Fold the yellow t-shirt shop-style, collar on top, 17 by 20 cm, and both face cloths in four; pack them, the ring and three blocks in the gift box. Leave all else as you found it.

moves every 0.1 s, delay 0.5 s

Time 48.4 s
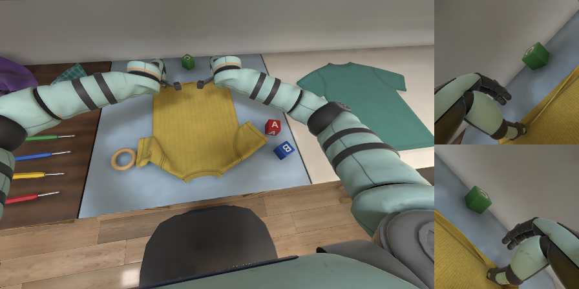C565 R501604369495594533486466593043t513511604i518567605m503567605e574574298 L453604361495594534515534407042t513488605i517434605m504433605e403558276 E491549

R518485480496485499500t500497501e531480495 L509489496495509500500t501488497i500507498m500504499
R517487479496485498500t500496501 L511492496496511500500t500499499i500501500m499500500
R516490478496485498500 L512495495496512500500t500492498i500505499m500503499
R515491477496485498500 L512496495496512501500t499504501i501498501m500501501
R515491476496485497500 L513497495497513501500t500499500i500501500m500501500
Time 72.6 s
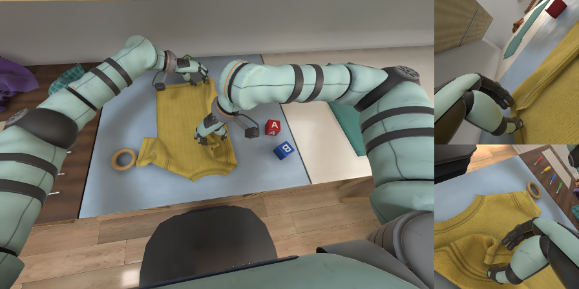C565 R502598295519598503403519485040t513513604i517566605m503566605e590555299 L487602357530593521409535477025t513480605i518442605m503442605e417567281 E491549

R503505498498500510500 L493494497498497503500
R502504498499500509500 L493494497499497503500
R498503498499500507500 L492494495499497503500
R494502498 L490495494499497503500
R489501498500500502500 L488495493499496504500
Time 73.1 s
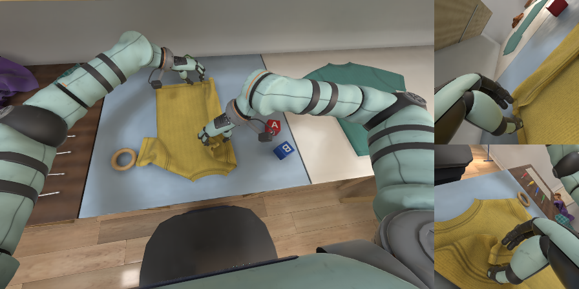C565 R504601295498600500401498484040t513513604i517566605m503566605e600564291 L484600357525595520409530472025t513480605i518442605m503442605e414563281 E491549

R486501497 L487496492498496504500
R486501497500500501500 L487496492498497503500
R486500497500500501500 L488496492499497504500
R487499497 L488497492499497504500
R487498497 L488497492499498503500
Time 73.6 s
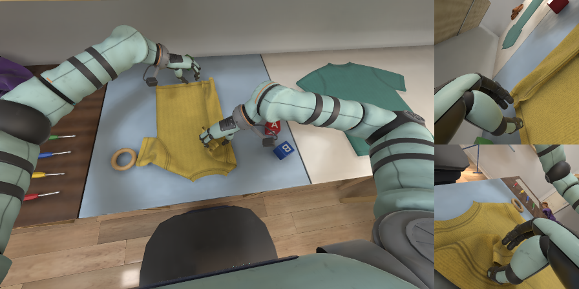C565 R502603294486599498402485484040t513513604i517566605m503566605e602569288 L479598355518596519409524466025t513480605i518442605m503442605e408559279 E491549

R487498496 L488497492499498503500e492492497
R487499497 L489497492499498503500
R487499497 L489497492499498503500
R487498497 L489497492499498503500
R486498497 L489498492499498503500
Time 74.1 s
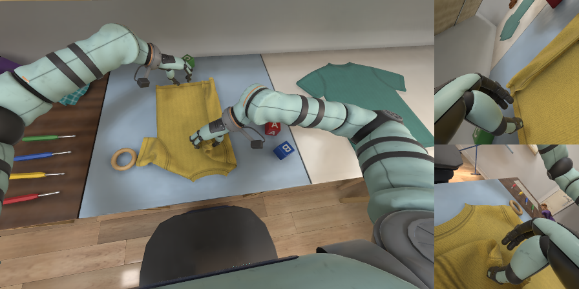C565 R495604293484599497403484484040t513513604i517566605m503566605e595572291 L472597351510598518410517459025t513480605i518442605m503442605e402555277 E491549

R486499497 L489498492500498503500
R487499497 L489498492500498503500
R488498496 L491498492499498503500
R491498497 L493498494
R494498498 L496498496499499501500
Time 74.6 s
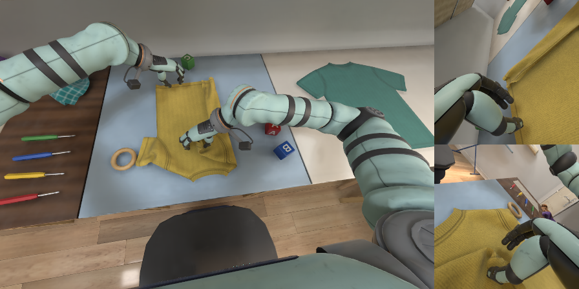C565 R488604292484599497403484485040t513513604i517566605m503566605e590573294 L466596347504599517411511456025t513480605i518442605m503442605e398551274 E491549

R497499499 L498498497500500501500
R499499499
hold
Rt499500500
hold
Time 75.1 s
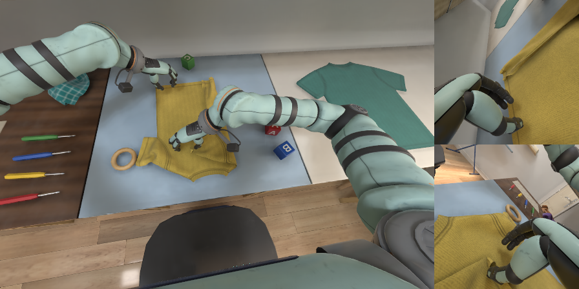C565 R482604291484599497403484484040t513513604i517566605m503566605e583574296 L461596344499599516412507453025t513480605i518442605m503442605e394549271 E491549

hold
R501495499t500505500i500495500m500495500 L497498495
R501491499 L492498490
R501487499 L488497485
R502486500500501499500t500504500i500496500m500496500 L484496480499501500500
R504486506500503497500t500502500i500499500m500499500 L481497476497503500500
R505487513501504495500t501511498i500493499m500497499 L480497474496505501500
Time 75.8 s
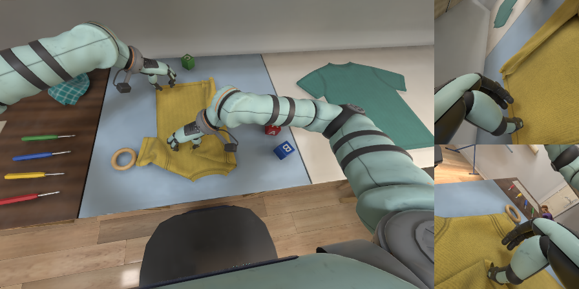C565 R481603291484599497403484485039t512513604i517565605m503565605e582574296 L459596343498599516412506453025t513480605i518442605m503442605e393548270 E491549

R505490520501504493500t500501500i501500500m500500501 L483497473495506501500
R503492524501504493500t501509498i500494499m500497499 L486497473495506500500
R500495525502504496500t499497501i500501501m500499501 L491497474495505500500
R497497526503505498500m500499500 L496497475496505500500
R495497528503505499500 L499497475496506500500
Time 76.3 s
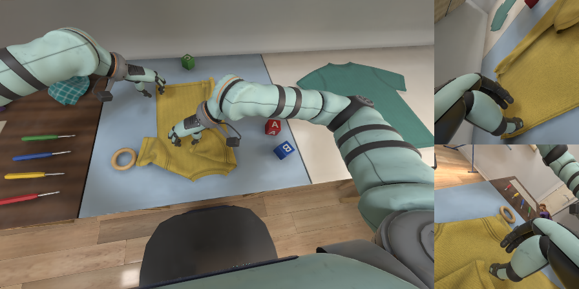C565 R482597294488599498401488488027t513520604i517559605m503560605e582567299 L450595332498599513410504456025t513480605i518442605m503442605e384546261 E491549

R494498529504505499500 L499497474496505500500
R493498531504504499500t500499500 L499498475497505500500e495494491
R492498532504504499500 L500498476497505500500
R492498530504505500500 L502498476496505500500
R491498529504505500500 L503498477497505500500
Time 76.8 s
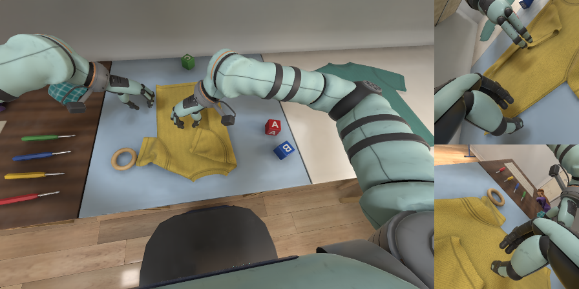C565 R482595307495600502400495495023t513522604i517557606m503558605e580562302 L446594319499600507407502464025t513480605i518442605m503442605e379544254 E491549

R490499529504504500500 L504498478498505500500
R488500527504503500500 L504500478499504500500
R485500526503503501500 L504501478499503499500
R482500525503503501500 L505501479499503499500
R479501523503503501500 L505503480499504500500
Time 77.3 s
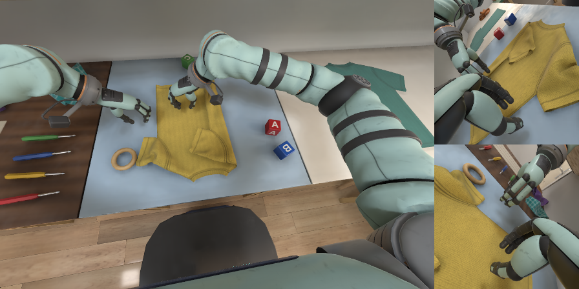C565 R477594326498600508400497504025t512520604i517557606m503558605e571560304 L446593305500600501403500474025t513480605i518442605m503442605e375541247 E491549

R477502522503503501500 L504504482500503501500
R476503519503502501500 L504504486500503500500
R475504515503502501500 L504504489
R476505511 L502506492500502500500
R477505507 L501507494
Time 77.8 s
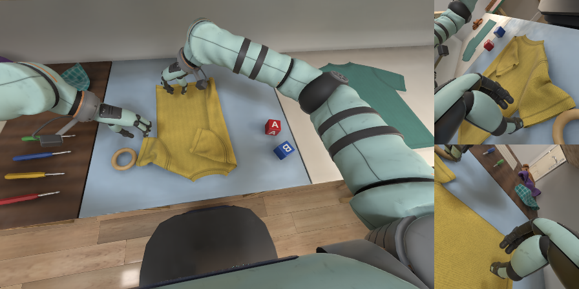C565 R468596341498599513401497509025t512520604i517557606m503558605e558559305 L448595294500600500402500481025t513480605i518442605m503442605e373540242 E491549

R481504504 L502506496
R486502502 L502504498
R494501500
hold
hold
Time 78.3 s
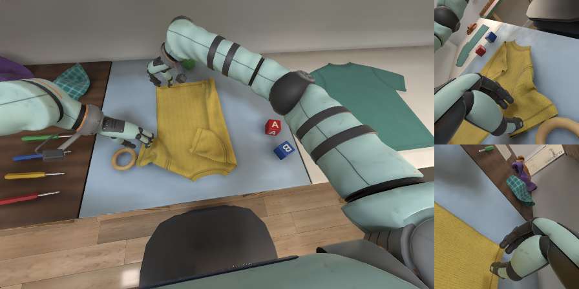C565 R454599349498599515401496512025t512520604i517557606m503558605e541559303 L449599288500600500401500485025t513480605i518442605m503442605e372541240 E491549

hold
hold
hold
hold
R502498498 L501499500
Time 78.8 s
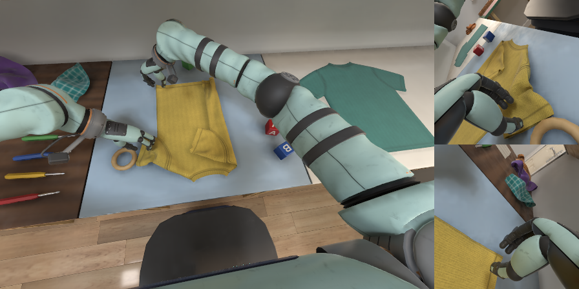C565 R450600350497599516401495512025t512520604i517557606m503558605e536559302 L450600288500600500401500485025t513480605i518442605m503442605e372541240 E491549

hold
R502498498
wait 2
R501500499 L502500500
R500502500 L502502500
R500505501 L502505500
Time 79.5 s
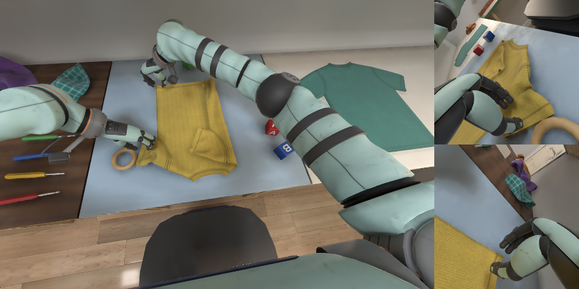C565 R451600350497599516401495512025t512520604i517557606m503558605e536559302 L450600288500600500401500485025t513480605i518442605m503442605e372542240 E491549

R501506501 L503507500
R501507500 L503507500
R501507499 L502507499
R501505498 L501505499
R501503498 L501503499
L501501499
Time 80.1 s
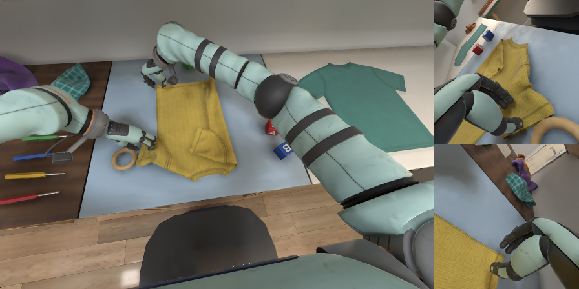C565 R450602351497599516401495512025t512520604i517557606m503558605e535560301 L450602289500600500401500485025t513480605i518442605m503442605e373543241 E491549

hold
hold
L501499499
R502499499 L501500499
R502500499
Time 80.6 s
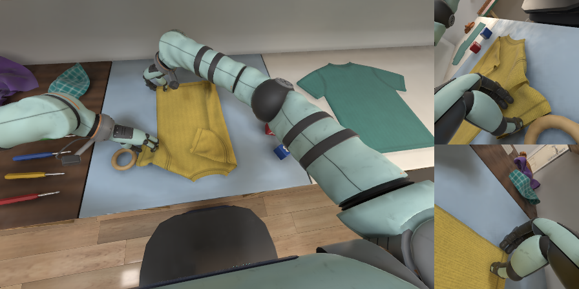C565 R450606351497599516401495512025t512520604i517557606m503558605e534561300 L450606289500600500401500485025t513480605i518442605m503442605e373545242 E491549

L501500499
hold
R501500499
L501500500
hold
L501500499
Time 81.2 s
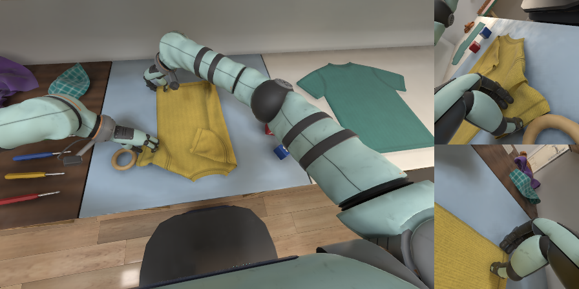C565 R450606351497599516401495512025t512521604i517557606m503558605e534561300 L450606289500600500401500485025t513480605i518442605m503442605e373545242 E491549

hold
hold
Rt501500500 L500501500
Lt501499499
L501500499
R501500499 Li500499500
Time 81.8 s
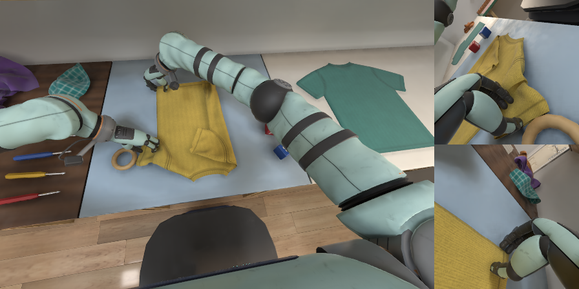C565 R450607352497599516401495512024t513521604i517557606m503558605e533561300 L450607289500600500401500485025t513479604i518442605m503442605e373546242 E491549

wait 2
Rt500499501 Lt500499500i500502500
Lt500495499i500504499m500502500
Lt501493499i500506499
hold
L501500500i500502500m500501500
Lt500500501m500501500
Lt499502501
Li500499501
Rt500499500 Lt499503501
hold
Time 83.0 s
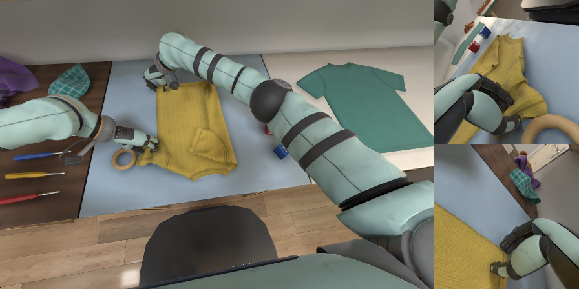C565 R450606352497599516401496512025t513521605i517557606m503558605e533561300 L450607289500600500401500485016t513474603i518447604m503444605e373546242 E491549

L500501500
R501500498
Rt501499500 L500500499
R501500499
hold
Rt501499500
hold
L501501500
Rt501499500
hold
